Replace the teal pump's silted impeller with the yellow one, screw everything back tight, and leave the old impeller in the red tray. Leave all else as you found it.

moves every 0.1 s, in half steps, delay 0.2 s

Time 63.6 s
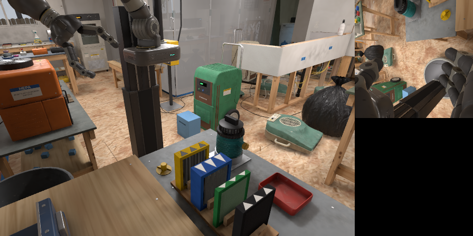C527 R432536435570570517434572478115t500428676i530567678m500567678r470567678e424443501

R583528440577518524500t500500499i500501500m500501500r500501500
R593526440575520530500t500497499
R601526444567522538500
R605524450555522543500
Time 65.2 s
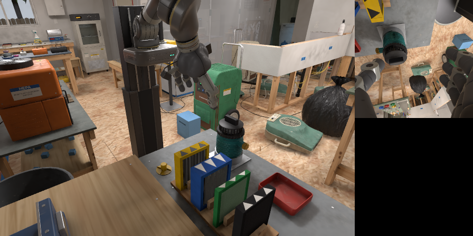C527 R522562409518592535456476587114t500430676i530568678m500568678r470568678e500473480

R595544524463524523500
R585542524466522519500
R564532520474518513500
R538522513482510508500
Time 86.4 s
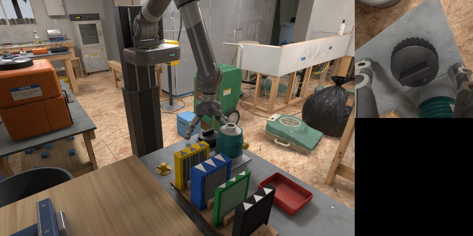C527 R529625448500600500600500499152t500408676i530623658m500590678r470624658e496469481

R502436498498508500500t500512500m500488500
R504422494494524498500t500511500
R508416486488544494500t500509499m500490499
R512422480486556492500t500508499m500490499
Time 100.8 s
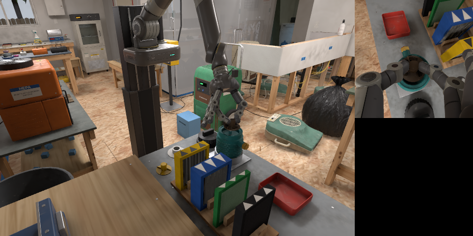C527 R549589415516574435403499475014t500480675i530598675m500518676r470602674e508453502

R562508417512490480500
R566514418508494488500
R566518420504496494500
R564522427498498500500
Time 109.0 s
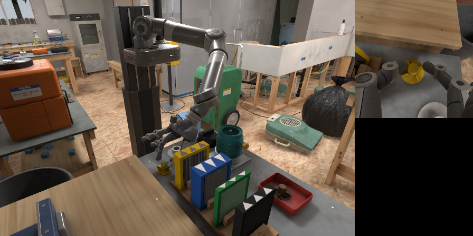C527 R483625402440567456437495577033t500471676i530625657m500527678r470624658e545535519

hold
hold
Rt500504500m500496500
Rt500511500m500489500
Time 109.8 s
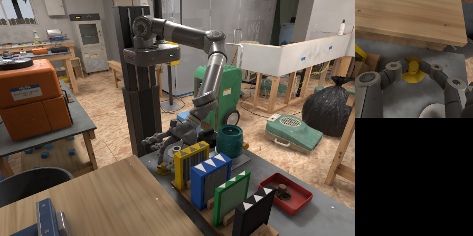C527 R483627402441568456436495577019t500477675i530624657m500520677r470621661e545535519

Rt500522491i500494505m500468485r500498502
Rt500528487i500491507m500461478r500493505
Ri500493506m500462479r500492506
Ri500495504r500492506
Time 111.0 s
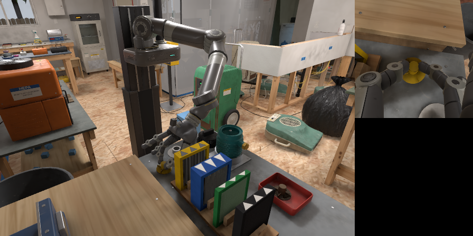C527 R483623402441568456436495576014t500480675i530607671m500518677r470601674e545533519

R542426513508470494500r500495502e504360504
R558432517508468494500i500496502e496360510
R570438520508466494500i500496502r500495502e490376518
R576444522506466494500e483388522
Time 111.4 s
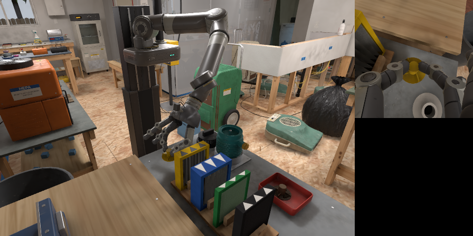C527 R492608405455573448420494560014t500480675i530603673m500518677r470598675e546504520

R581448524504466496500i500496502r500497501
R585450524502464496500
R587452524500464498500
R587454524498466498500
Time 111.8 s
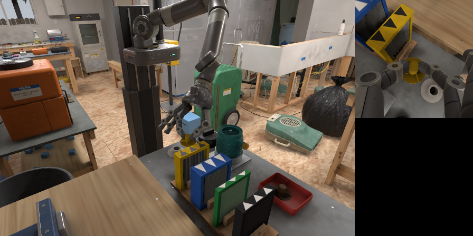C527 R511597410473576441407495536014t500480675i530598675m500518677r470595676e542481526

R587458524498466498500
R584462522496464498500
R578472520494464498500
R570484518492466500500
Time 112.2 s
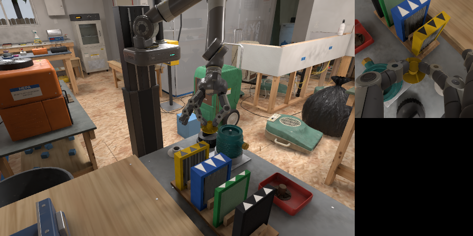C527 R530587415491575434401497510014t500480675i530598675m500518677r470594676e536467531

R560504515490466500500
R550520513488468500500e481488468
R528528509490476500500e489502468
R512528504494484500500e493508468
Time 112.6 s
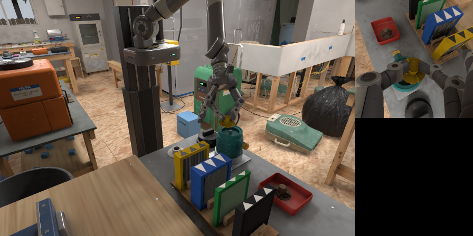C527 R544587418508570429401496485014t500480675i530598675m500518677r470594676e532461528

R504518502e496504480
R498506500500496498500e498500490
Re498498496
R498500500
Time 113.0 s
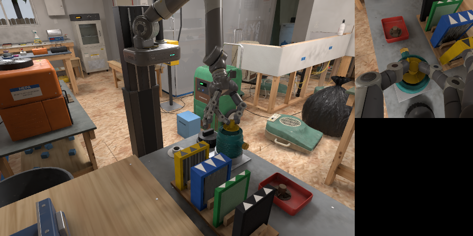C527 R546591418514567427403495477014t500480675i530597676m500518677r470594676e531463524

R498502500
R496508500500496502500
R496514500502492502500
R496518498502492500500
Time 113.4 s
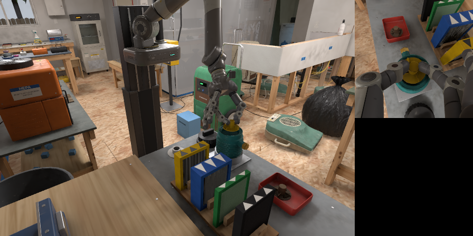C527 R546592418515568428403495475014t500480675i530597676m500518677r470594676e531463523

R498520498
R500522502
R500520502
R498522500
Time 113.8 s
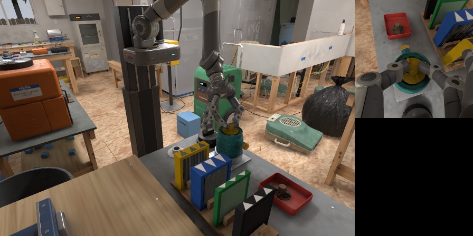C527 R546596418517568429404495472014t500480675i530597676m500518677r470594676e530464518

R498526500
R500530500
R498530500
R498524500
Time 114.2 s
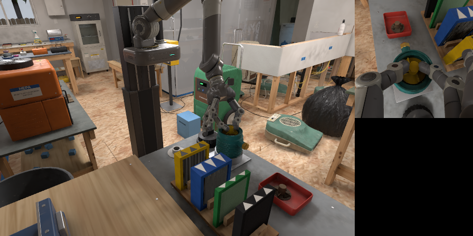C527 R546599418518567428404495472014t500480674i530597676m500518676r470594676e531467517

hold
R498516500
R498508500
R498504500
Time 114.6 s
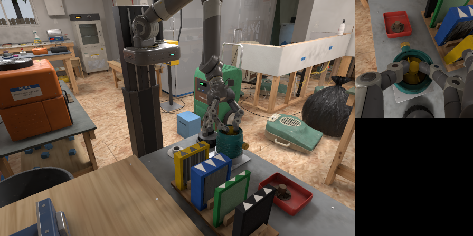C527 R546598418518567428404496472014t500480674i530597676m500518676r470594676e531467517

R498502500
R498500500
hold
hold
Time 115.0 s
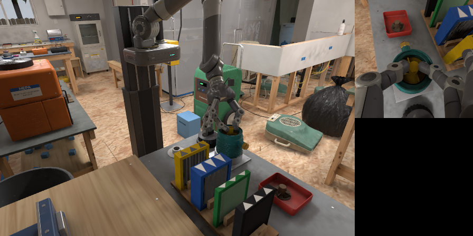C527 R546598418517568429404495472014t500480675i530597676m500518676r470594676e530466517

Rt500513495m500479492
Rt500501500m500499500
Rt500499500m500501500
R500502500t500498500m500503500
Rt500497499m500503499
hold
Rm500502500
Rt500499500
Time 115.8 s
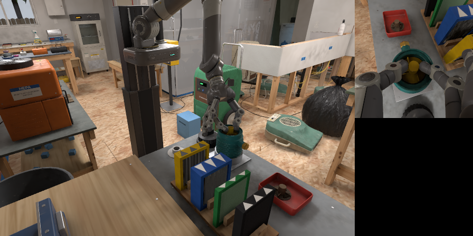C527 R546598418517568429404495472021t500476675i530597676m500521677r470594676e530466517

R500492500t500498501i500513492m500502501r500514493
R500478500t500498501i500517490m500503501r500520489
R496462502500504500500t500498501i500516490
R486450504502512500500t500498501i500516489r500516489
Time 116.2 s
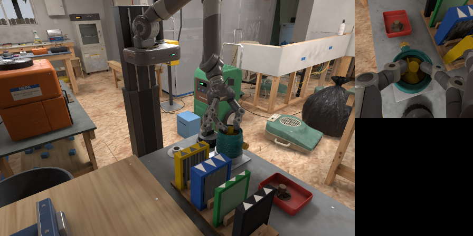C527 R546596418517568429404495472025t500474675i530606670m500523677r470605671e529464518

R464458507506522500500t500490501i500512491m500509501r500512491
R436484512506530500500m500510500r500510492
R416512518504532500500i500504496m500508500
R410532520502530500500i500502498m500504500
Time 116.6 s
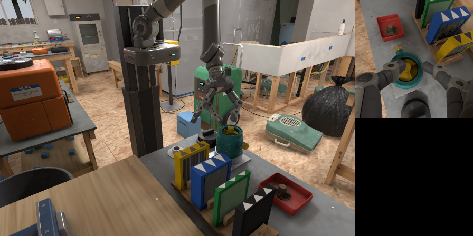C527 R537589420507570429401496487038t500468676i530623659m500530678r470621660e529459526

R408544518502528500500i500503497
R410552516502526502500i500505496r500501499
R412554518500526502500e524546485
R414556520498526500500i500503497e524550483
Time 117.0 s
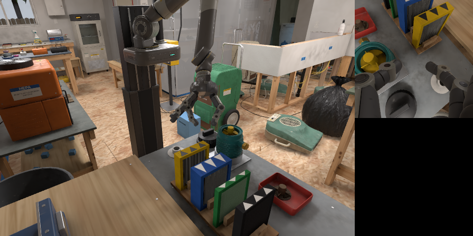C527 R517598425492572431400496508046t500465676i530622659m500534678r470624657e532464524

R420558518498524500500
R426562514498524502500
R444556511496520502500
R468544507498514502500
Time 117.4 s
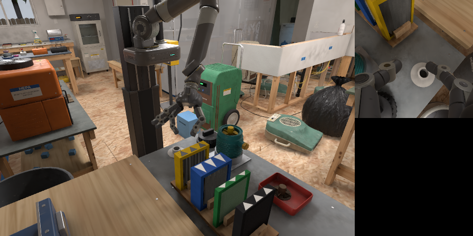C527 R499610429479571432404496527046t500464676i530625657m500534678r470625657e537476519

R486526506500508500500
R496510502500504500500
hold
R500500500
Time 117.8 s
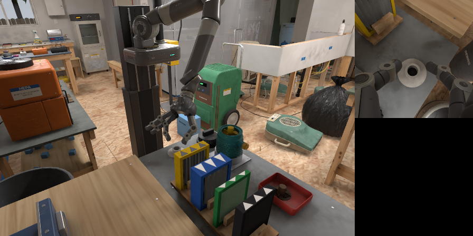C527 R494617430474570433406497534046t500464676i530625657m500534678r470625657e540484518

hold
R500506500
R500516500
R500530500
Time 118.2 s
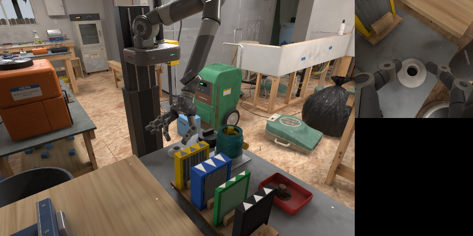C527 R494617430473570433406496534046t500464676i530625657m500534678r470625657e540484518

R500544500
R500544500
R500534500
R502520502
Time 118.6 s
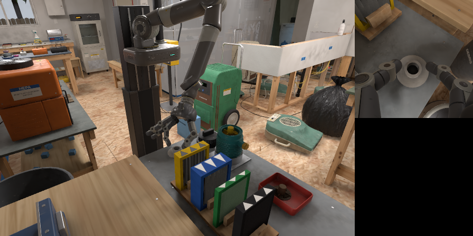C527 R494626430473570433406496534046t500464676i530625657m500534678r470625657e542492515

R500508502
R500502500500498500500
hold
Rt500506500m500495500
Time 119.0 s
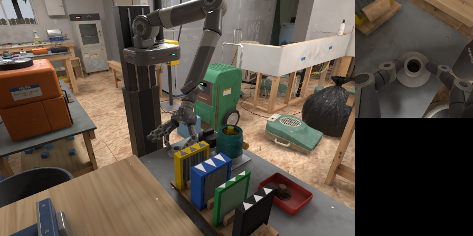C527 R495628430474570433406496533046t500464676i530625657m500534678r470625657e542494515

hold
Rm500495500
Rt500501500m500499500
Rt500504498i500498502m500493498r500498502
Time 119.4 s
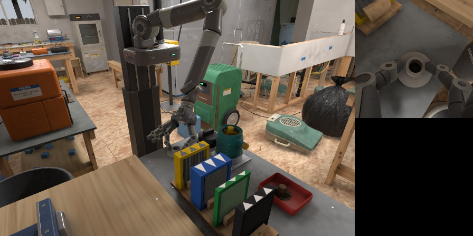C527 R495628430474570433406496533040t500468677i530625657m500531678r470625657e542494514

Rt500508497i500493506m500487496r500494505
Rt500511496m500484495r500493506
Ri500492506r500492506
Rt500509498i500492506m500488497r500492506
Ri500492506r500492506
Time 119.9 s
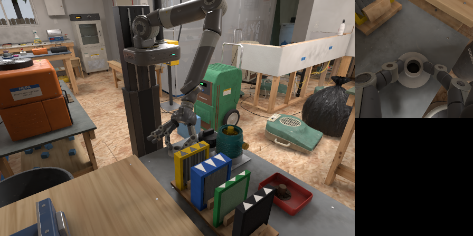C527 R495628430474570433406496533032t500471675i530619662m500526677r470619661e542494514

Ri500492505r500492505
Ri500492505r500492505
Ri500492505r500492505
R500490500i500492505r500492505
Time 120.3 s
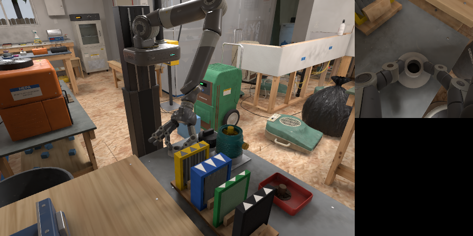C527 R495628430474570433406496533032t500472675i530610668m500527677r470610668e542494514

R500476500i500492505r500492505e498478508
R502452500502494500500i500493504r500492504e486448504
R506424498504484498500e464412495
R516408496504478498500e450388497
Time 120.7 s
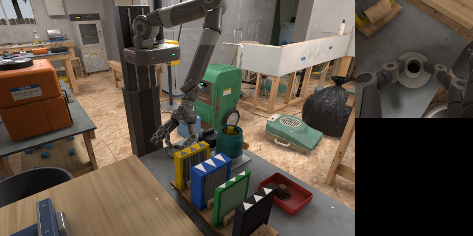C527 R495625430474570433405496532032t500472675i530601674m500527677r470601674e540488515

R530404493504474500500m500487496r500497501
R550408489504472500500
R568420486502472498500
R580436482502472498500
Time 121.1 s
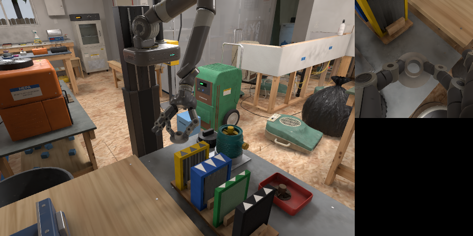C527 R500605429487572432401496515032t500472675i530598675m500527677r470595676e529465516

R593452478500472500500
R601464478498474500500
R604472480498474498500
R600480480498474498500e502500502
